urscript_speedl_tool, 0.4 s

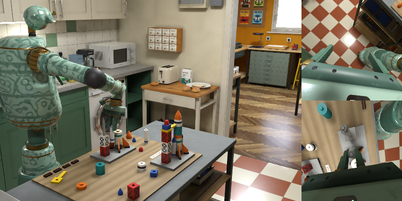R -204 599 1587, -15 97 -21, -82 0 58, 20. L -609 489 2229, 50 87 -4, -8 0 -100, 110. Base. Camera 759, 0 27 96, 100 0 0

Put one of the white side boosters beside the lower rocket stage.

speedl(in_tool([-0.054, 0.009, 0.082, -0.01, 0.01, 0.00]), a=5) # right
rq_move(255) # right
speedl(in_tool([0.000, 0.000, 0.000, 0.00, 0.00, 0.00]), a=5) # left
rq_move(0) # left
set_base([0.000, 0.000, 0.000])
